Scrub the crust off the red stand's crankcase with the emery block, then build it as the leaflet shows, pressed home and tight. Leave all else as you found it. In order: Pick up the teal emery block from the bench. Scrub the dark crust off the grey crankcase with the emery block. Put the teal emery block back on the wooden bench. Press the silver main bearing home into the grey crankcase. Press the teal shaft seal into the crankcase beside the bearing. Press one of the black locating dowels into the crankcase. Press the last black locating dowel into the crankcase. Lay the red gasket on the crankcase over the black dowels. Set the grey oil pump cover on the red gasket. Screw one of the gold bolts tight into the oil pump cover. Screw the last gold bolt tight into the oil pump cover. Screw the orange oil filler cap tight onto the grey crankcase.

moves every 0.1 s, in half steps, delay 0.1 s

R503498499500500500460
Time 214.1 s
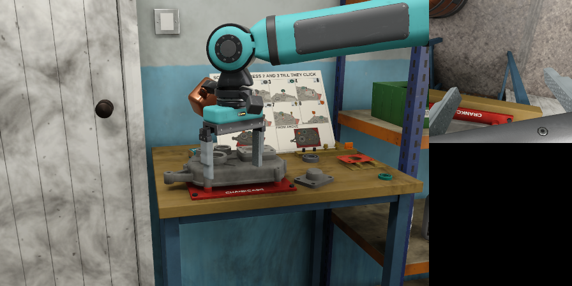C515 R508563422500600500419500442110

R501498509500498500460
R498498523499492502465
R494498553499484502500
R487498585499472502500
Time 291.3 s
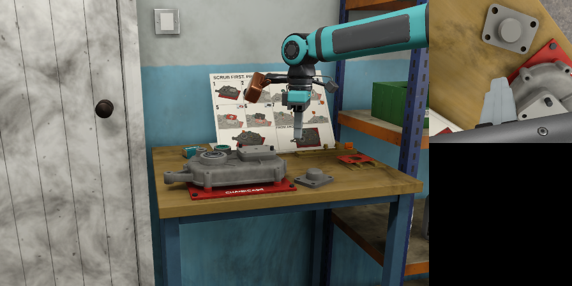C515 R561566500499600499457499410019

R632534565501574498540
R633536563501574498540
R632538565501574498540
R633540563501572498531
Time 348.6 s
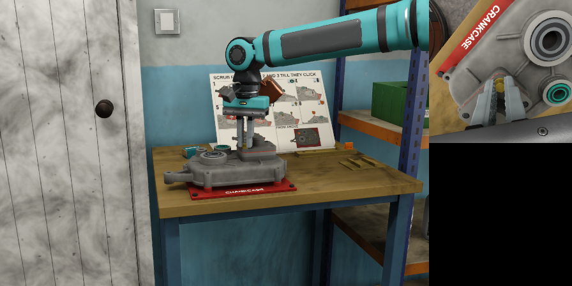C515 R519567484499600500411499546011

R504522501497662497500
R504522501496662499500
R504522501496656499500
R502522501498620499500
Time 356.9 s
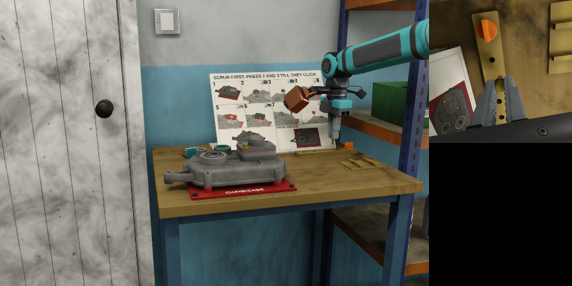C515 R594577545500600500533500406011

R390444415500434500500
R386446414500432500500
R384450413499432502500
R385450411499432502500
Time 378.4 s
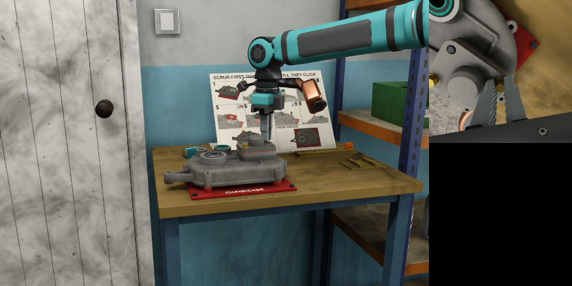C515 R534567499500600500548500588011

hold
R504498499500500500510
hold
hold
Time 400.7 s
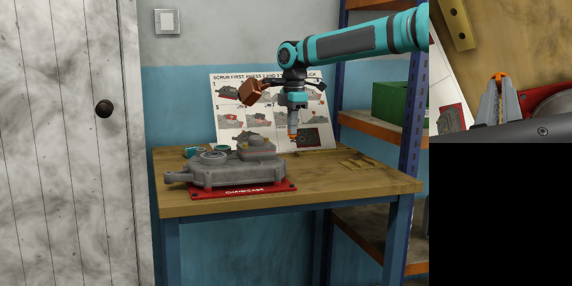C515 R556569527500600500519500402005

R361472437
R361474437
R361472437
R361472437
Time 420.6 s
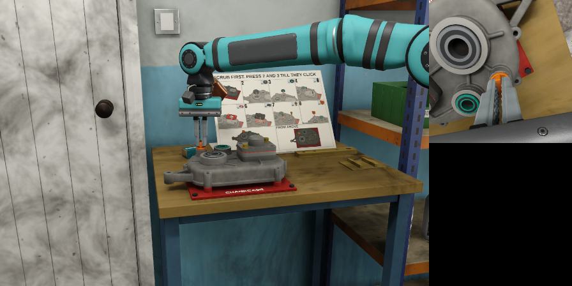C515 R489569497500600500402500519005

R502496501498662499500
R502496501498660499500
R502496501498660499500
R502496501497662501500
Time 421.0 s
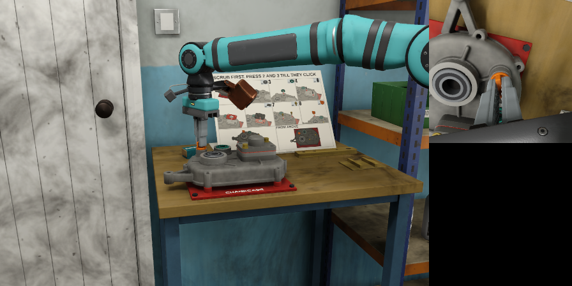C515 R489569497500600500457500590005

R502496501497654501500
R502496501499616502500
R502496501499570502500
hold
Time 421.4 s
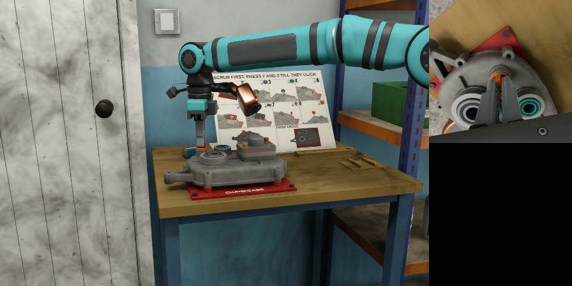C515 R489569497500600500529500596005

hold
hold
hold
R503496499499500502528
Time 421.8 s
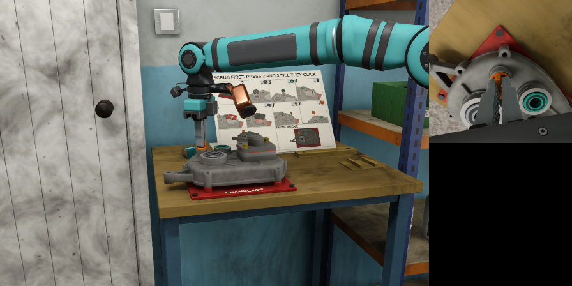C515 R489569497500600500537500593005

hold
hold
hold
R504498501500492500500
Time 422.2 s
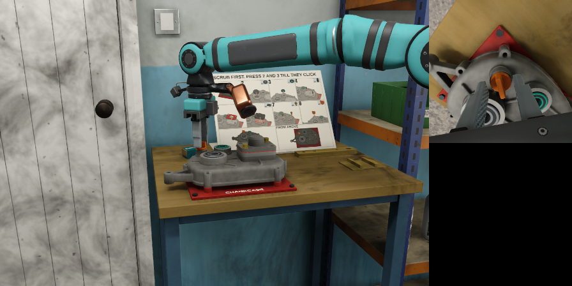C515 R489569497500600500537500593033

R504498501500452500500
R504498501500408500500
R503496499502368501500
R503496499502350501500
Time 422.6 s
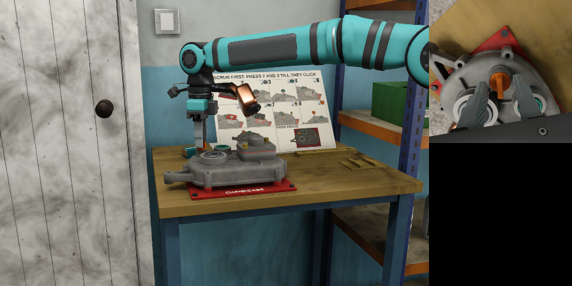C515 R489569497500600500513500599033

R503496499502342501500
R503496499502340501500
R503496499502338501500
R503496499502338501500
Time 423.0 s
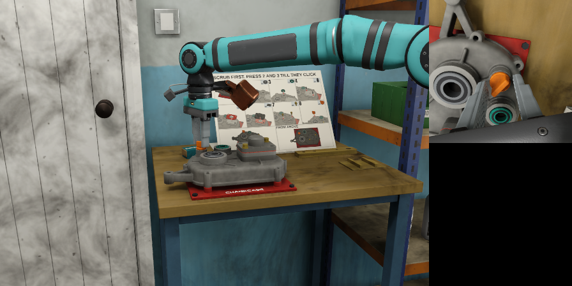C515 R489569497500600499437500578033

R503496499502338501500
R503496499502338501500
R502496501502338501500
R502496501502338501500
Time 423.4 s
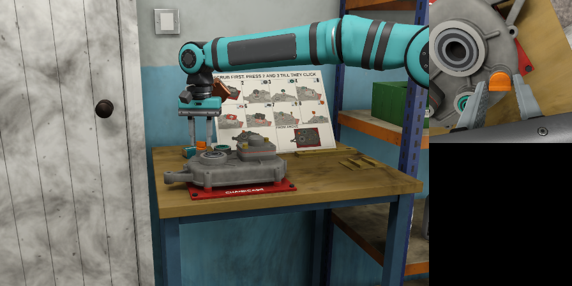C515 R489569497500600500400500505033

R502498501501338503500
R503498499501342503500
R504498499501362503500
R504496499500388500500
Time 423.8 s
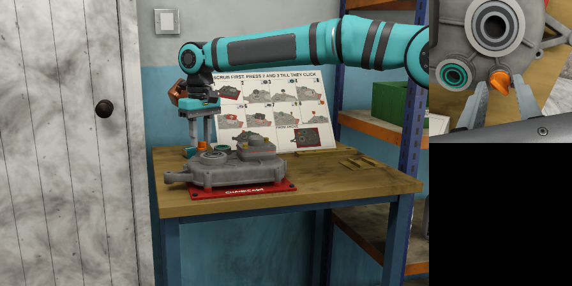C515 R489569497500600500429500430033

R504496499500426500500
hold
hold
hold
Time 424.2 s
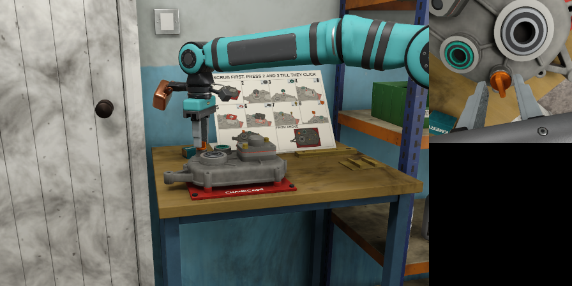C515 R489569497500600500463500407033

hold
R503496499499500502466
hold
hold
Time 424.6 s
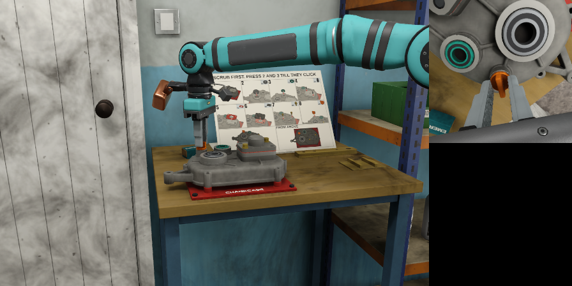C515 R489569497500600500463500407010

hold
R502496501500508500500
R502496501500546500500
R502496501500592500500
R502498501500632500500
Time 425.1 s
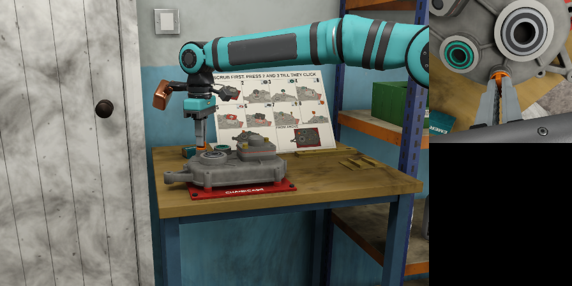C515 R489569497500600500455500411005

R502498501500652500500
R502498501500658500500
R502498501500660500500
R502498501498662499500
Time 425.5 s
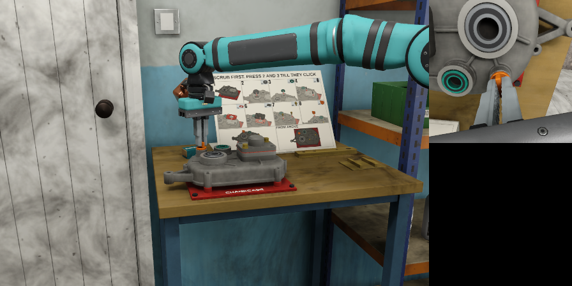C515 R489569497500600500406500466005

R503498499498662499500
R503498499498662499500
R503498499497662501500
R502498501497662501500
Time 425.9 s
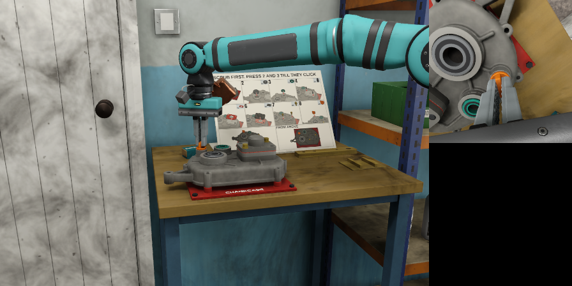C515 R489569497500600501412500547005

R502498501497658501500
R502498501497634501500
R502498501497602501500
R502496501499564502500
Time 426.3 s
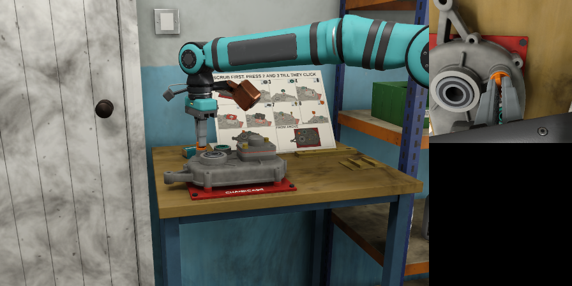C515 R489569497500600501464500593005

hold
hold
hold
hold
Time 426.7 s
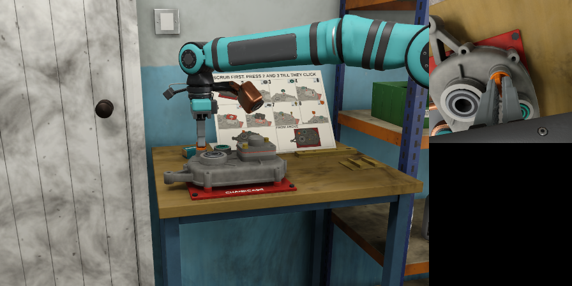C515 R489569497500600500487500599006

hold
R502496501499506502517
hold
hold
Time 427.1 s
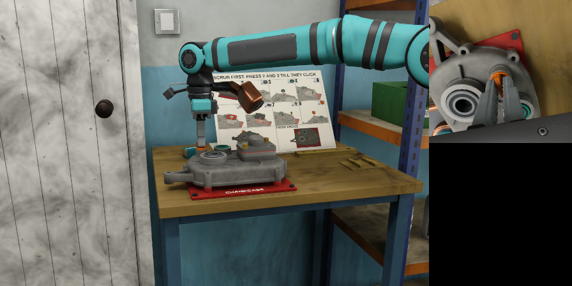C515 R489569497500600500488500599019

R503496499
R503494499500502500500
R503484499
R503470499
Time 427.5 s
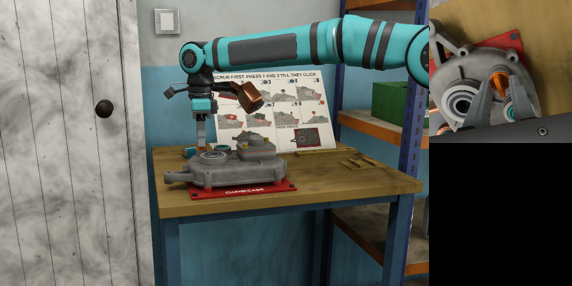C515 R489569497500600500490500600023

R504442499
R508416496
R521394488
R535386478
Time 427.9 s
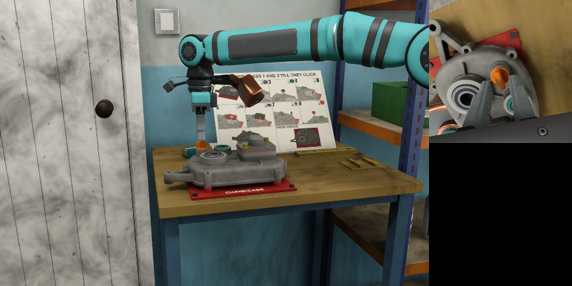C515 R490561497500600500491500600023

R549400468
R556420462
R550448467
R539466473
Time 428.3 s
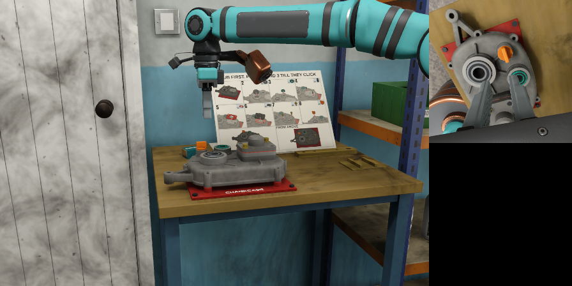C515 R496547492500600500491500600023

R525482483
hold
hold
hold
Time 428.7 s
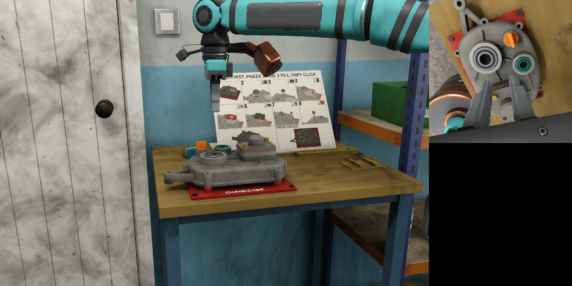C515 R500544490500600500491500600023

hold
hold
hold
hold
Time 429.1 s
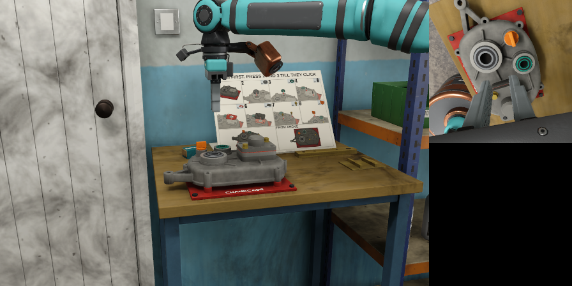C515 R500544490500600500491500600023

hold
hold
hold
hold
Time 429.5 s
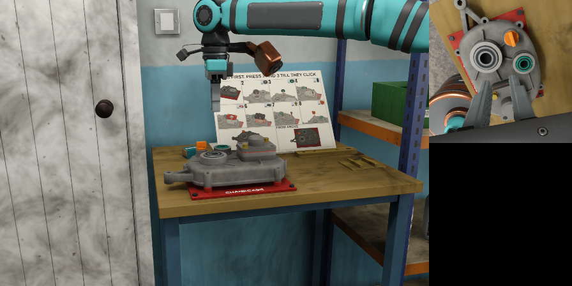C515 R500544490500600500491500600023

done
